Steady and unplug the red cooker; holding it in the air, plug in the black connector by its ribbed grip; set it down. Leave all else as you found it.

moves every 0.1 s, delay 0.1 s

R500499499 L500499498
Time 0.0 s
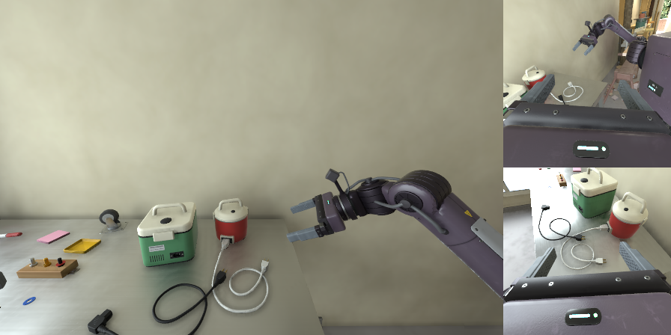C514 R531567355419550530528488595110e614575276 L434550279585507552550520416110e389589178

R499499500499501501500
R498499501499502502495 L500500499
R495499504497504504500
R492500508495507506492
R489500511493509508500
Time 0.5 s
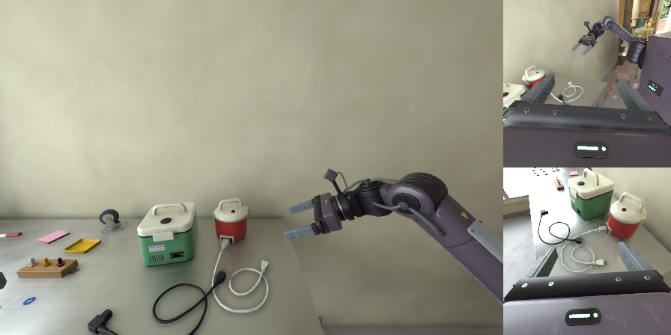C514 R529567357418547532533494594100e614576277 L434550279585507552550520416110e389589178

R487500513492510509495
R486499514491511510500
R487499514491512510495
R487500514491512510500
R487500515491512510495e497508509
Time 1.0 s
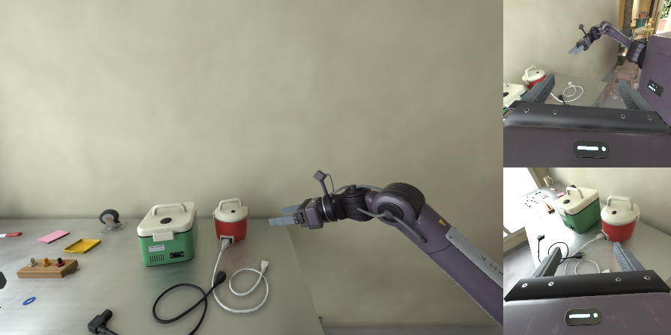C514 R522568365418539542551516584090e613580280 L434550279585507552550520416110e389589178

R487500515492512510500e496507512
R487499515492512510495
R487500514491512510500
R487500514491512511495
R487500514492511511500
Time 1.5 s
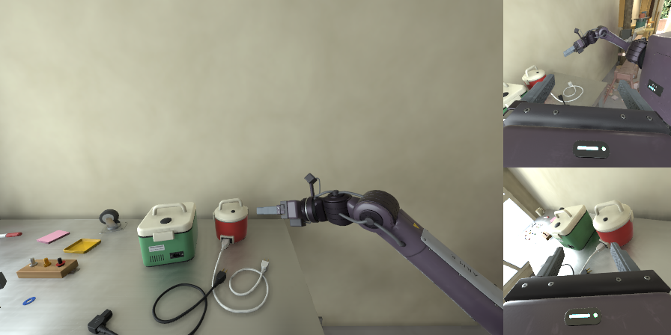C514 R514568375422532554563541566075e611582286 L434550279585507552550520416110e389589178

R488500514492511510495
R488500514491512510500
R487500514491512510494
R487501514491512510500
R488501515491512510495e493495521
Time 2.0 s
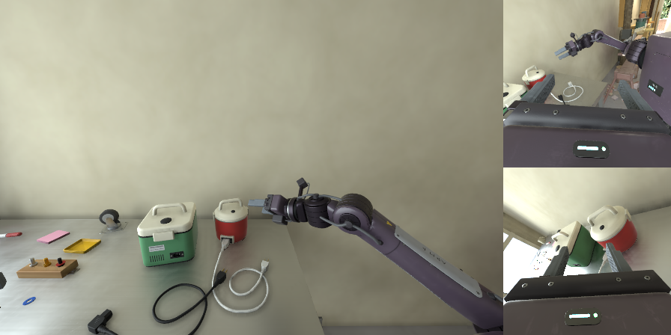C514 R507569383430527566565563543064e609580293 L434550279585507552550520416110e389589178

R488500515492512510500e493495521
R488500514492512510495e491492522
R488501514491511510500
R488501514491511510495
R488501514491512510500
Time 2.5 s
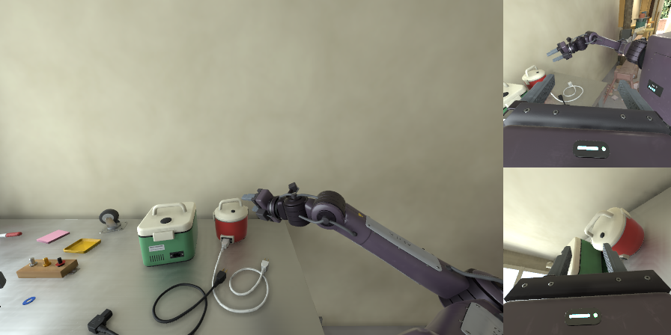C514 R500569392440527576557580516049e605576304 L434550279585507552550520416110e389589178

R488501513491512510495
R488501514491512510500
R488501514491512510495
R488502513491511510500
R488502513491511510495
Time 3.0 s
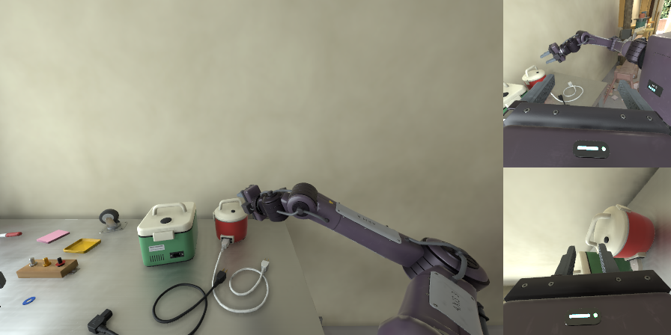C514 R493571401453531583541591490039e597569317 L434550279585507552550520416110e390589178

R488501513491512510500
R488501513492512510494
R488504515492510509500
R489508517493508507492
R490511517495506505500
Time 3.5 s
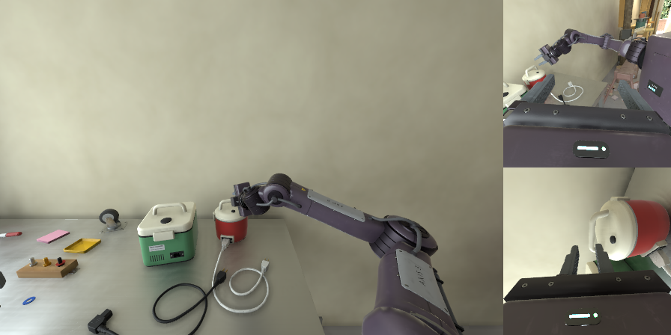C514 R487573410464537586520593468022e586562328 L434550279585507552550520416110e390589178

R491513517498504503500
R494512514499502502500 L501499498
R496508509e493496505
R499504504
R500500500
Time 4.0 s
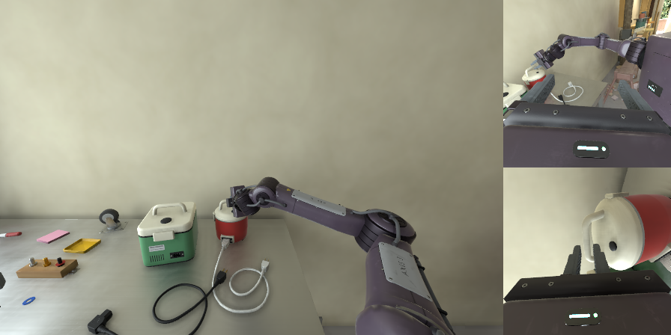C514 R483580418467539586514592464020e579561332 L435550278585507552550520416110e390589177

hold
hold
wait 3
R500498497 L501499497
R500497497
hold
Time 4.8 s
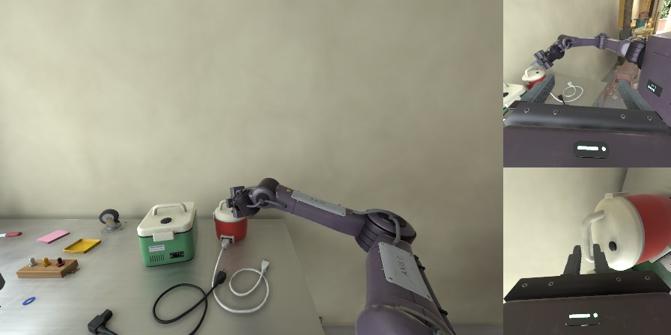C514 R483580417467539586514592464020e579560333 L435550278585507552550520416110e390589177

hold
hold
R499501503 L502501502500499500500
R497503507500501500497 L504503506499498500495
R494506513 L507507512498496500500
R492508519500502500500 L509510518497493501490
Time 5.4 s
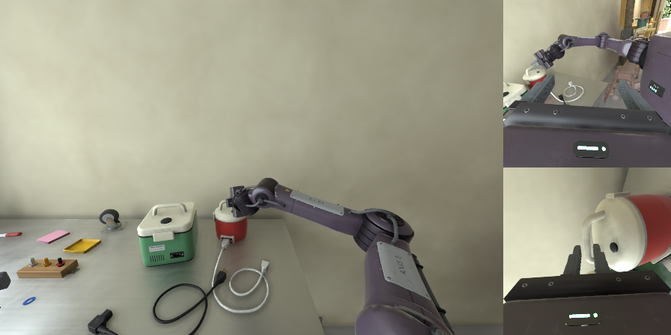C514 R482580419467539586514592464020e578560333 L435550280584507553551519416110e390589178

R493508520 L512513523495491501500
R494507517 L513514526495491501485
R494506515501500500500 L514514528495491501500
R494505514 L514515528495490501496
R496504510 L514516528495490501500
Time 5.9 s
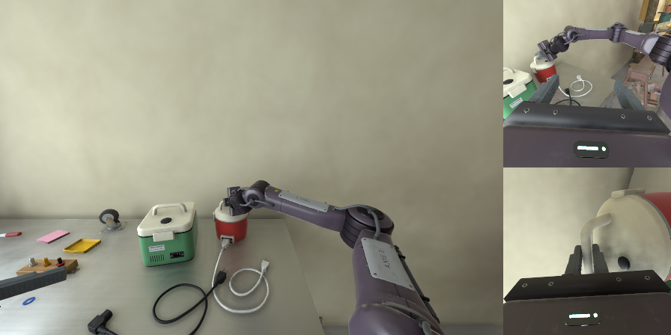C514 R478585430469539587513592464017e571560337 L442558293575514564563513424095e390591185

R498502505500500500483 L514515527495490501495
L514515527495489501500
R500499499 L513515527495489501495
L513516528494490501500
L513516528494490501495
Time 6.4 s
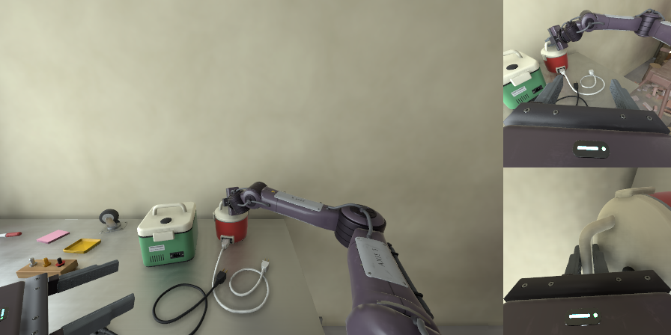C514 R477587433469539587513592464017e568560338 L450567309561522576577508436081e391593197

L513515527495490501500
L513515527495490501495
L513515527495490501500
R500498499 L512515527495490501495
R500496499 L512515527495490501500
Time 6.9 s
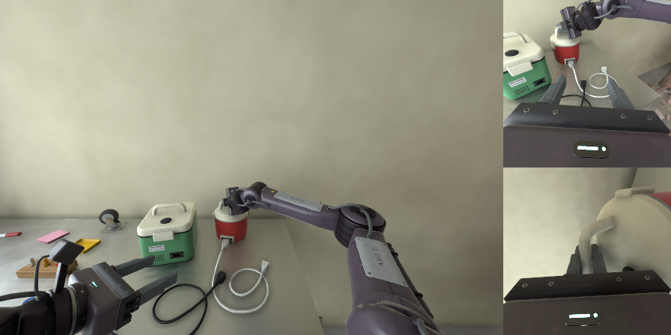C514 R477587433469539587513592464014e568560338 L457576325546532583587503450071e394592212

R500494498 L513515527495490501495
R500489496 L513515526495490501500
R499485491 L513515525495490501495
R498483483 L514514525495490501500
R497486475 L514514525495490501495
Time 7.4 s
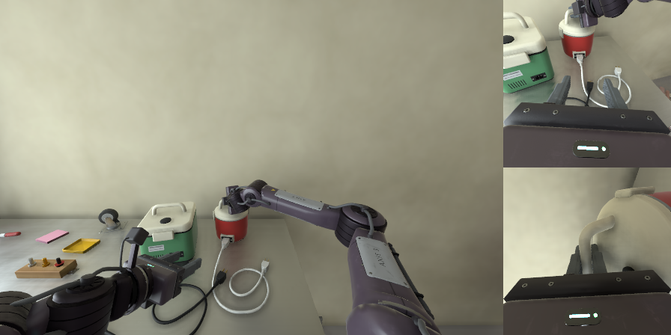C514 R477585431469539587514592464014e569559336 L464585341530541586595500467056e401589227

R497490470e503496498 L512515524495490502500e523496529
R496494467e503496498 L511516523496491501500
R496498470 L509516522497494501500
R497501475 L507516521498496501500
R498504483 L505517520499497500500
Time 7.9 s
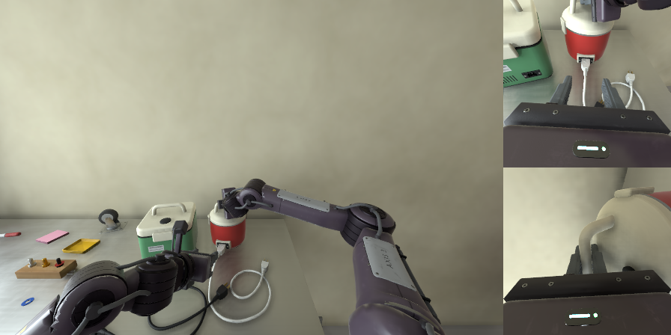C514 R475582417469538587513592464014e571558335 L470594356515549586599500483051e412587242

R499506489 L503519518500499500497
R500506494 L502519517
R500505497 L503518517
R500502497 L503516515
R501500497 L503513511
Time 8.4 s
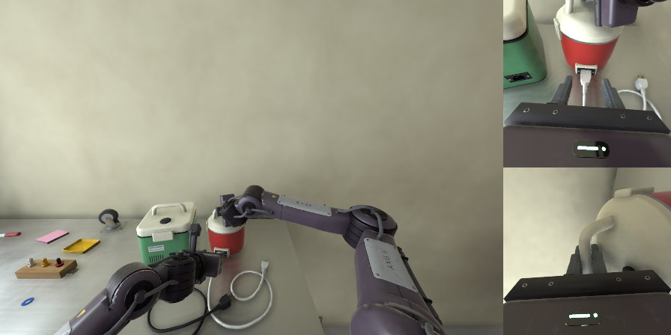C514 R474586412469538587513592464014e572559335 L473605367512550586599500485048e419587247

R501501497 L501508507
L501504504
L500502501
hold
hold
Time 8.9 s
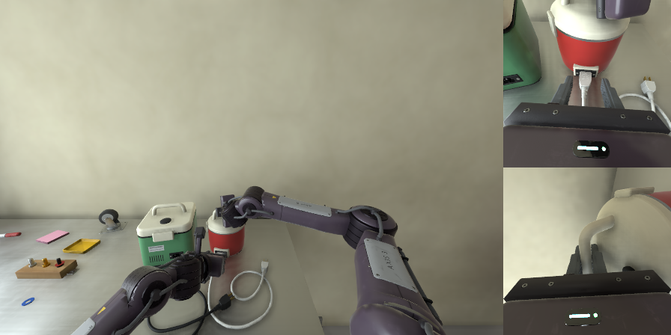C514 R474587413469538587513592464014e572560335 L473610372513550586599500485048e421588249

hold
hold
hold
L500498498
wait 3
L500501501
L500504504500500500494
R500502498 L501509507
R500503499 L501513510501500500492
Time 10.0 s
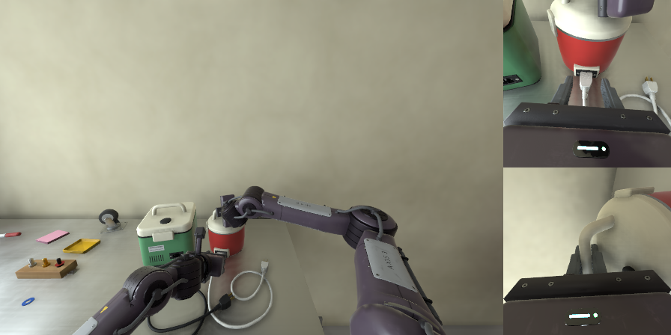C514 R474587413469538587513592464014e572560335 L473611373513550586599500485048e422588249

L501514511
R501504499 L501512510
L501509507
R501504498 L501507505
L501505503
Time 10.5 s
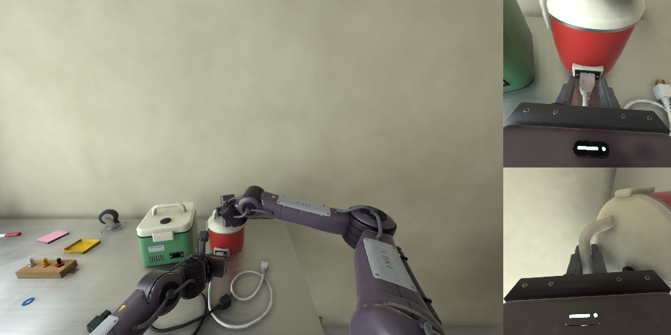C514 R474587414469539587513592464014e572560336 L474618379513550586599501485040e427588252

L500502501
L500500500
hold
hold
L500499498500500500460
hold
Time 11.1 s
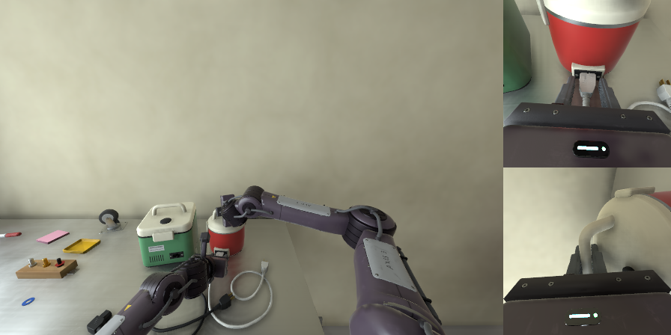C514 R474587414469539587513592464014e572560336 L474620381513550586599501485040e429588253

hold
hold
hold
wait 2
L500499497
R501504498 L500499496
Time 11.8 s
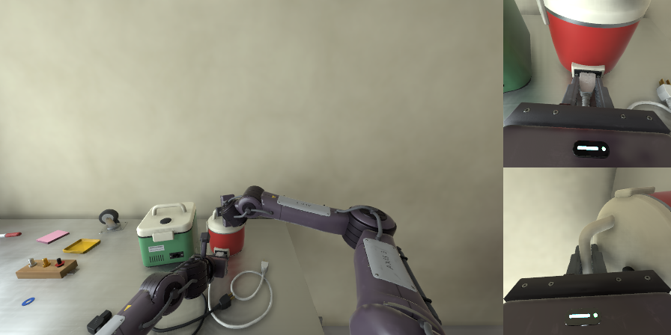C514 R474587414469539587512592464014e572560336 L474620381513550586599500485026e429588253

L499498493
R502504499 L499498491
L499498490
L499499489
L499500489
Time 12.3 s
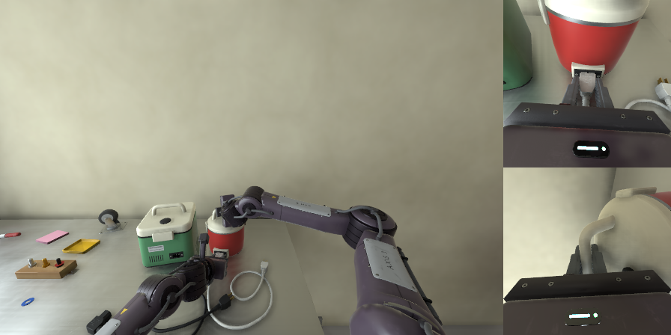C514 R474587413468538587512592464014e572560335 L473619379512549586599500486026e427589252

L499501488
L498502488
L498503488
L498504488
L499504487
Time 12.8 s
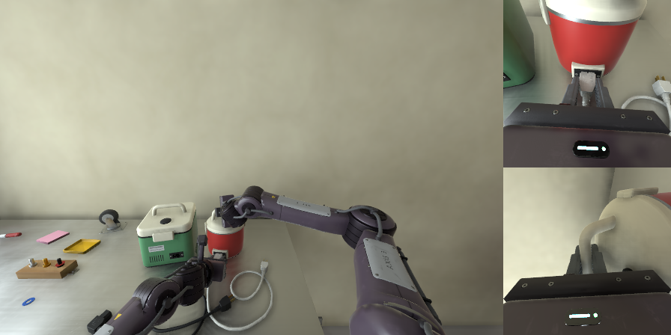C514 R473586412468539587512592463014e572560336 L473618377512548587599500486026e425590251

R503506506 L499504486497500501500
hold
hold
hold
R502506503 L500501500
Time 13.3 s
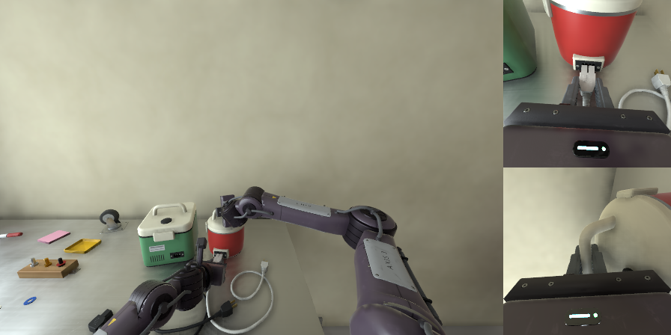C514 R474586414468538587512593464014e572560336 L473619374512550586599501486026e423590250

hold
L500499500
L500499501
hold
hold
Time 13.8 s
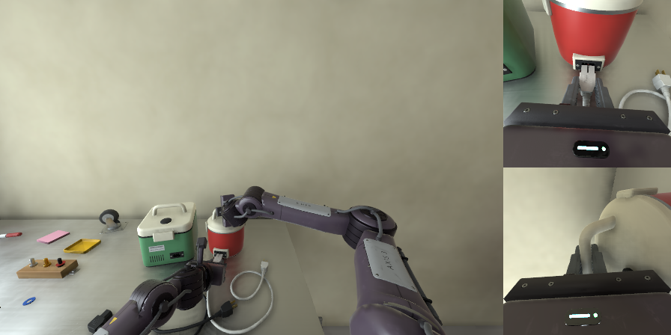C514 R474586414468538587512592464014e572560336 L473619375512550586599501486026e423590250

L500500498
L500501497
L500504495498500500500
R502505501 L499507494496500500500
R502504500 L500509495494500501500
R502504499 L500511497493500501500
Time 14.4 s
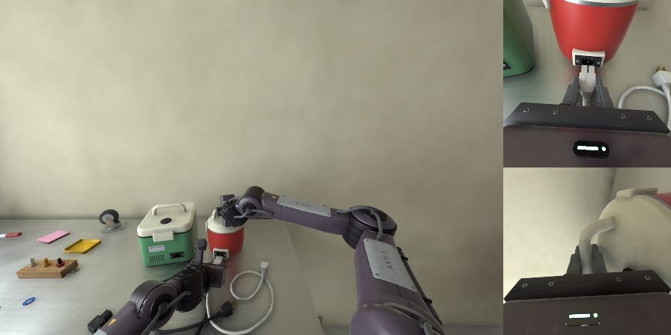C514 R474586414468538587512592464014e572560336 L473621373512552584599501486026e423591249

R502503498 L501509498495500500500
R502502498 L500507498497500500516
L500504498
R501501499
L500500498
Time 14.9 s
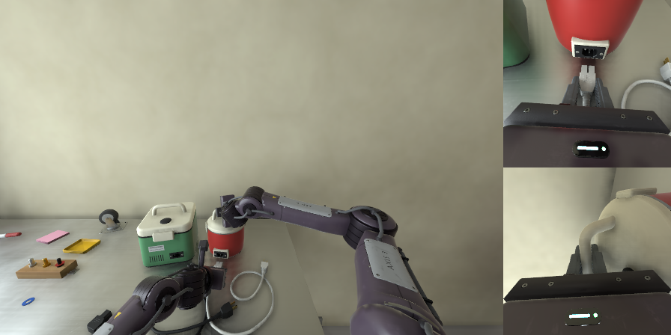C514 R474587413468538587512593464014e572560335 L473626372512559580599500486026e425590251

hold
hold
hold
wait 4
L499499498
hold
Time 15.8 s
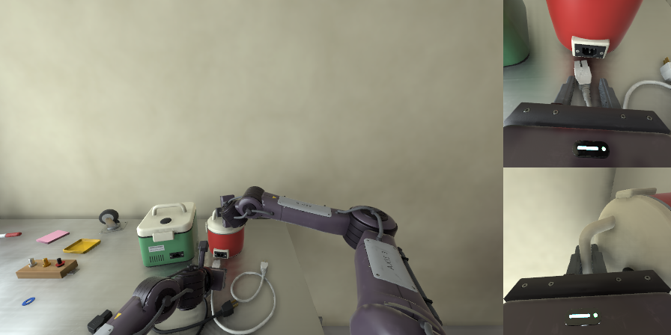C514 R474587413468538587512592464014e572560336 L473626372512559580599500486042e425590250

L500500498
hold
hold
L500496496
L499492494
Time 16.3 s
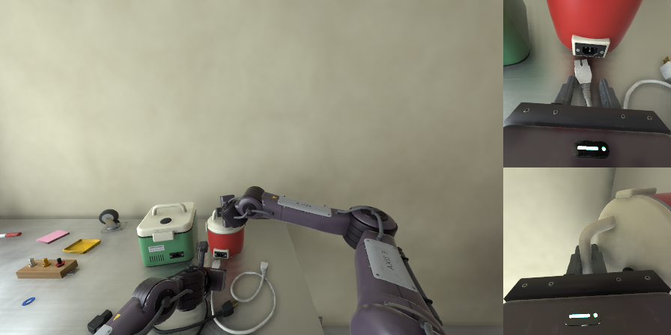C514 R474587413468538587512592464014e572560336 L473626372512559580599500486042e425591250

L498486490e495501497
L495481486e491501494
L489480481
L481480478500501500500
L472482476500502500500
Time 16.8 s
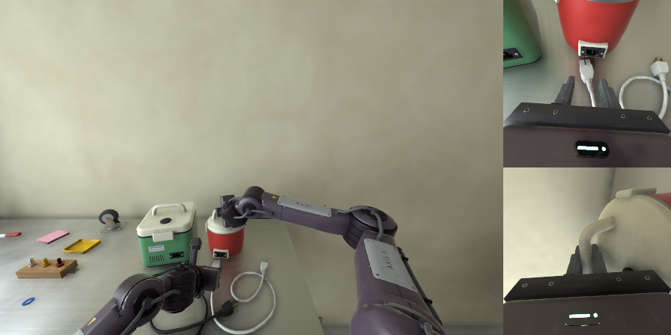C514 R474587413468538587512592464014e572560336 L469618364512559580599500485042e420591247

L465485474500503500503
L460488473500503500500
L458489473500503500500
L457490473500503500500
L456490474501503500500
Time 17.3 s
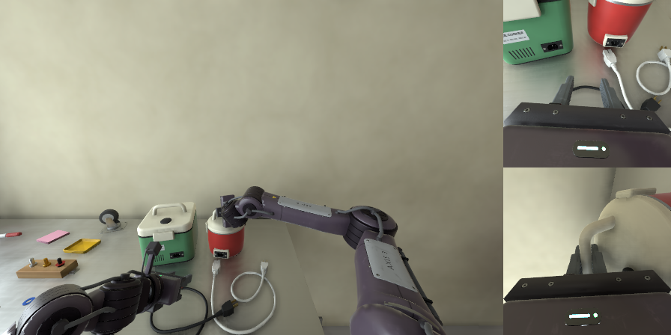C514 R474587413468538587512592464014e573560336 L449610351515559579598501480045e405590233

L456489474501503499500
L457489473500503499500e483499469
L458490472500503500500
L457490473500503500503
L457489473500503500500
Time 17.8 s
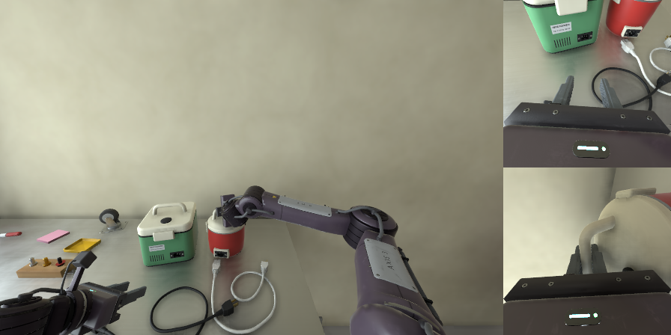C514 R474586413468538587512592464014e573560336 L425605336520558579597500475045e394589215

L458490474500503500500
L462493477500503500500
L467498481500502500500
L476507488500502500500
L486515495
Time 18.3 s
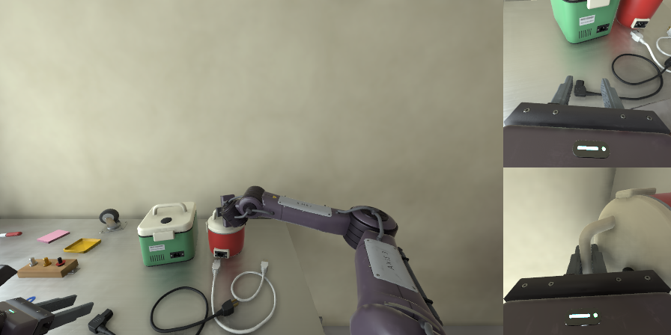C514 R474586413469538587512592464014e573560336 L404602324524557578596500471048e389585200

L495519501
L500520504
L502515504
L502510503
hold
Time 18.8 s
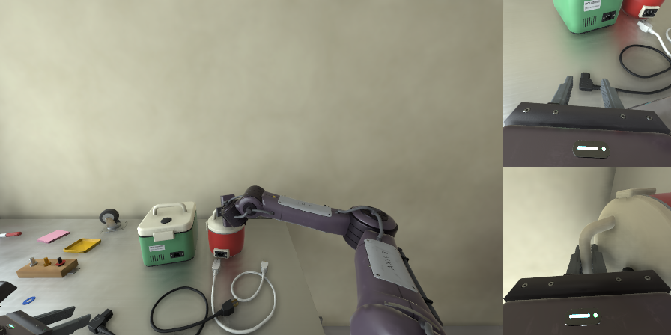C514 R474586413469538587512592464014e573560336 L402611325525558578595500469048e390588199

hold
hold
L501501501
L502504504501500500497
L503508507500501500497
L504511510500501500500
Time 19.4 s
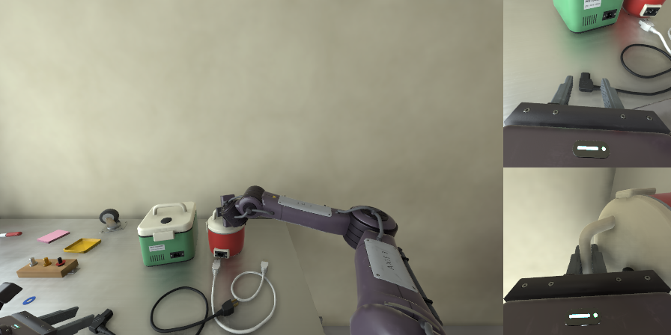C514 R474586413469538587512592464014e573560336 L402613327525557578595500469048e390589201

L505513511
L505514511
L503512508500500500500
L502510505
L501509501
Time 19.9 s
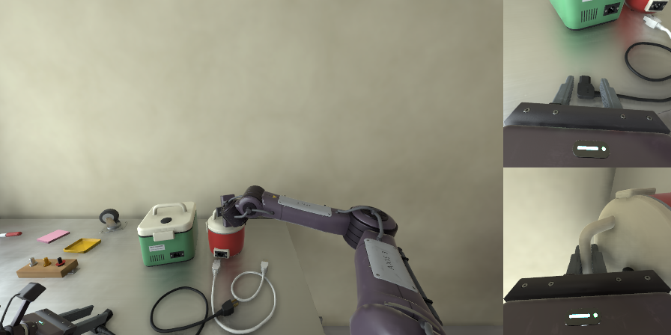C514 R474586413469539587512592464014e573560336 L404620333526557578595500468045e392591205

L501507499
L500504499
L500502499
L501501499
hold
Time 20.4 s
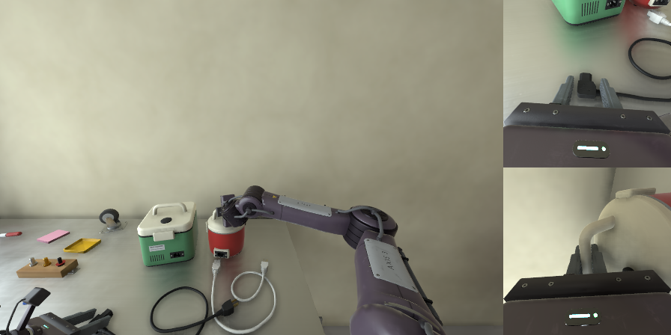C514 R474586413469538587512592464014e573560336 L404623333526557578595500468045e392593205

hold
L500499500500500500460
L500499500500500500460
L501499499500500500460
hold
L500500499500500500468
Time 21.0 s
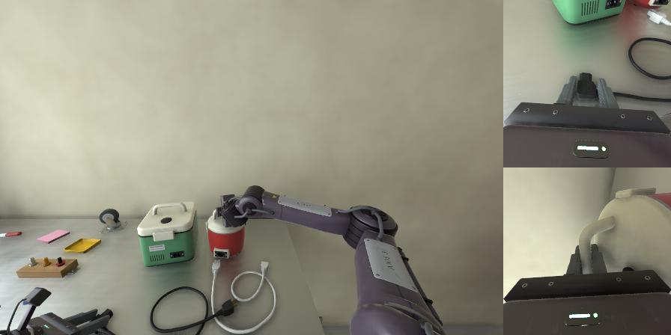C514 R474586413469539587512592464014e573560336 L404623333526558578595500468032e392593205

hold
hold
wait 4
Le499496501
Le495486499
Le493480499
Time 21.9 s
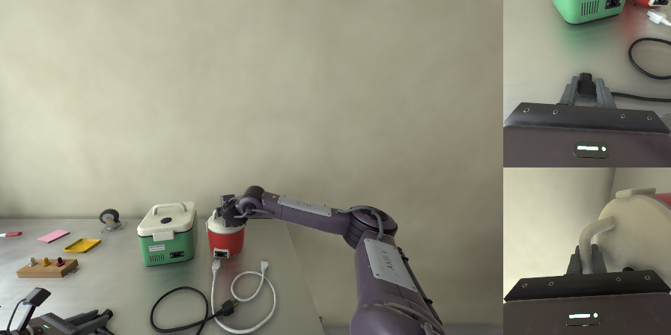C514 R474586413469538587512592464014e573560336 L404624333526557578595500468031e392592205

Le493478499
Le494478499
Le495477499
L501500499e496477500
Le497477502
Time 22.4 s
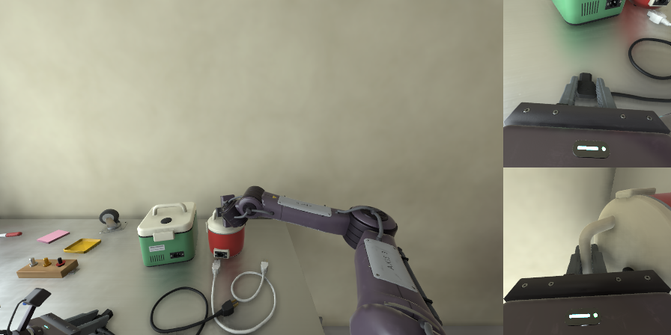C514 R474587413469538587512592464014e573560336 L404624333526557578595500469031e388581204

Le498476503
Le499476504
L500499499e500481504
L501497499e501488503
L501494499500500498500
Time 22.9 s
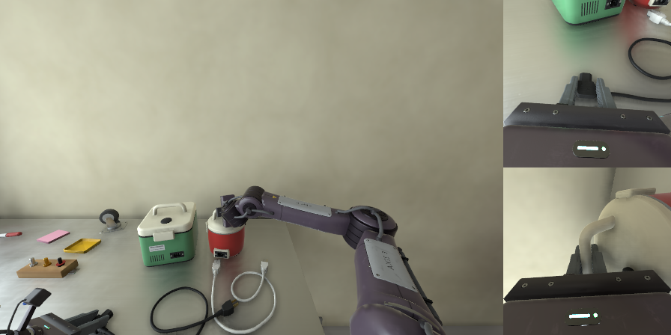C514 R474586413469538587512592464014e573560336 L404624333526557578595500468031e387568204

L503488500499500495500
L505484500498500492500
L508479500497499488500
L509477500496499485500
L510476501496499483500
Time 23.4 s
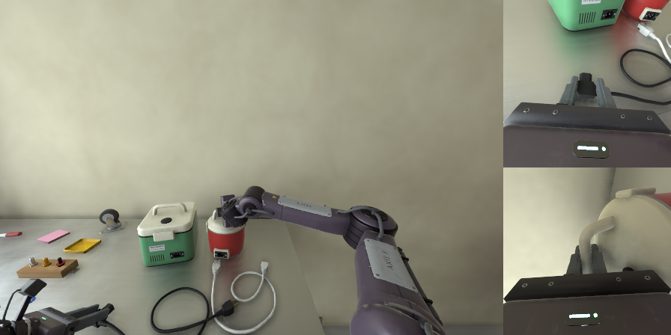C514 R474587413469538587513592464014e573560336 L407617333532556576594487469031e387566205

L510476501495499483500
L510476500495499483500
L510475500496499483500
L512476501496499483500
R501500499 L515477502496499482500
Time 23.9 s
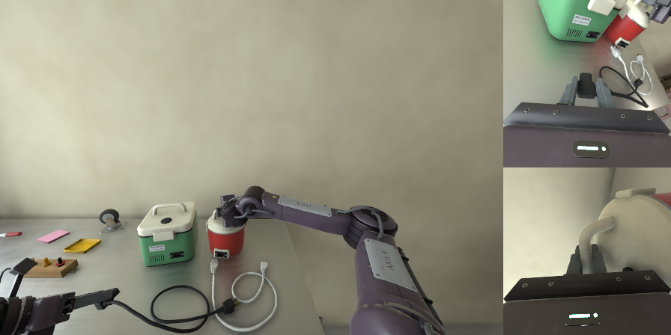C514 R474587413469538587513592464014e573560336 L412604334548550572586455474031e388565207

R501498499 L519477503496499482500
R501494499 L523478503495499483500
R501486499 L527479504495499483500
R500476498 L529479504496499482500
R497465494 L530478503497499482500
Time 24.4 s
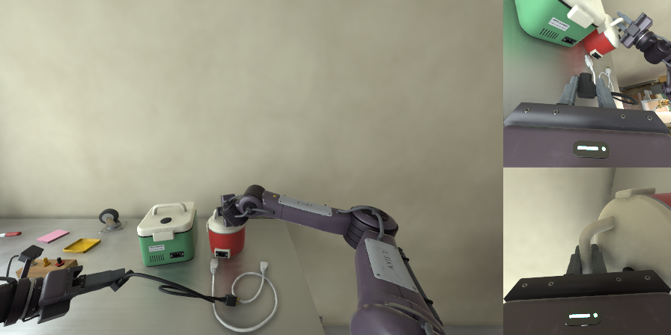C514 R475586413469539587514592463014e573559335 L423592336561539569567428482031e389568209

R497460492e490488503 L528479503496499483500
R497456492e488485503 L528479503496499483500
R497456493e488484502 L529479504496499482500
R497457493 L529479505496499482500
R496458492 L529479505496499483500
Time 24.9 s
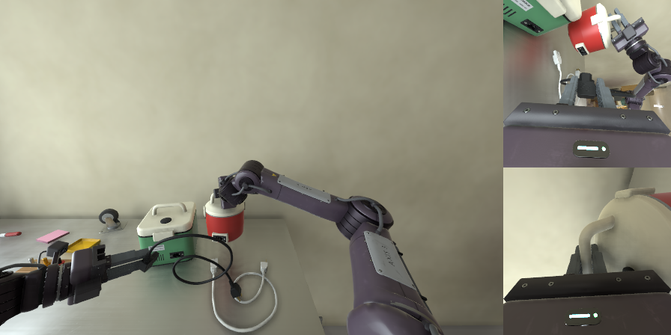C514 R474566411469539587513592463014e569553336 L439581339570522568539408490031e391576214

R495460490 L528479504496499483500
R494462487500501500500 L527479504496498482500
R493464485500502500500 L524481504497498482500
R492466484e481480499 L520484503497499483500
R491467484500502500500e484475495 L514487502497500483500
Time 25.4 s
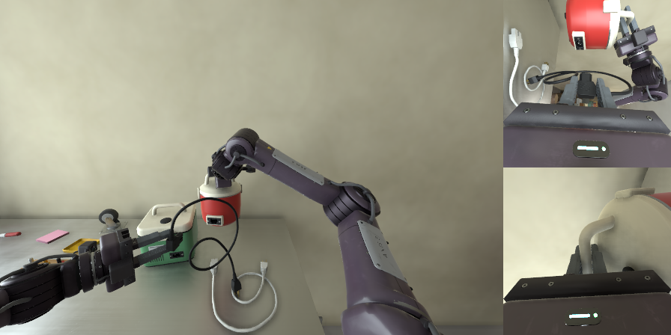C514 R471546406470539587513592463014e560545337 L454571343573504569507400499031e395585219

R492468484e485472492 L510491501497500482500
R493471484500501500500e487474491 L506494500497500482500
R495476487500502500500e489478491 L504495500497500482500
R496483490e492484493 L503496500497500483500
R498489493e495491496 L502496501498499483500
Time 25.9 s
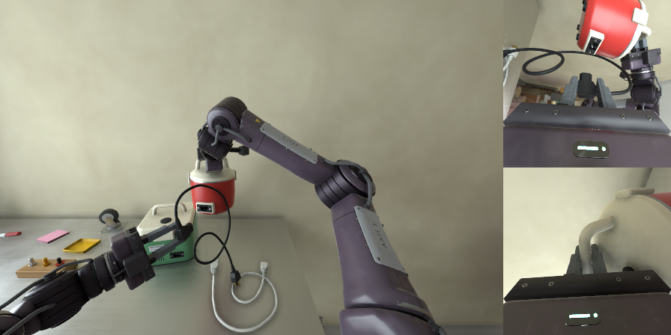C514 R466530399473539588512592463014e553529332 L459566345570483569471405507031e402599222

Re497496498 L502496501498499482500
L503497501497500482500
L502496500497500482500
L501496500497500482500
R500497497500500500500 L501497500497500482500e516516502
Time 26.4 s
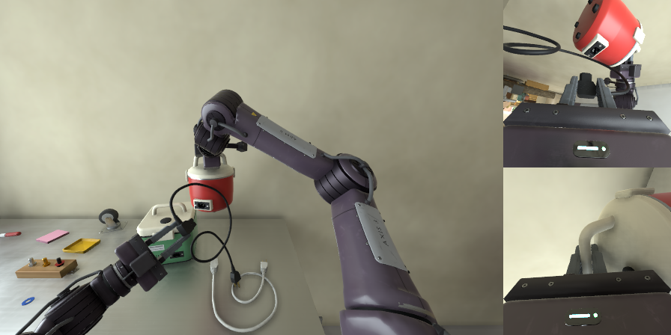C514 R466529398473539588512592463014e552528331 L460565346562467571443418512031e409609222

L501497501497499483500
L501497501497499483500
L501497500498500482500
L502497500498500482500
L501497501497500483500
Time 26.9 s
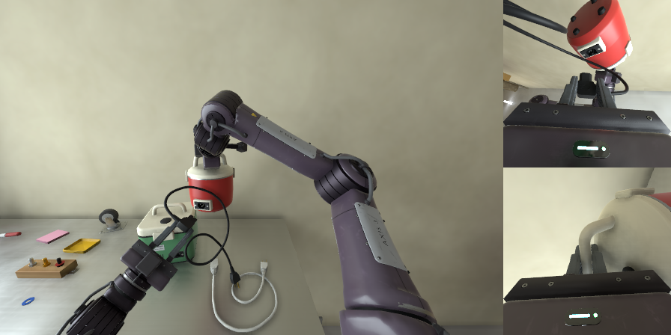C514 R466529398473539588511592463014e552528332 L460564348549453573420443516031e419618222

L500497501497499483500
L501498501497499482500
L501498500497500482500
L501497501497500483500
L501498502497500484500
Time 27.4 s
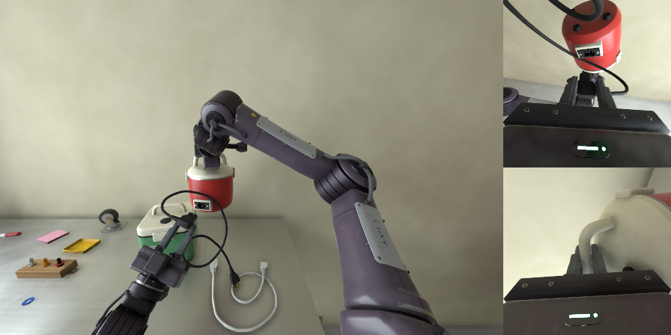C514 R466529398473539588511592463014e552528332 L461564349531444577405474519031e432627223

L501498503497500485500e518504505
L502498506498500488500
L503499509499499492500
L503499510499499496500
L502499510499500498500
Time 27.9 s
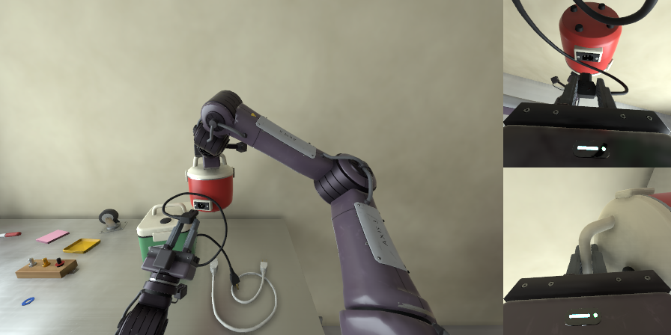C514 R465529398473539588511592463014e552528332 L462563353517442579402498519031e442629226

L501499507e498493510
L501498503e495494507
hold
hold
hold
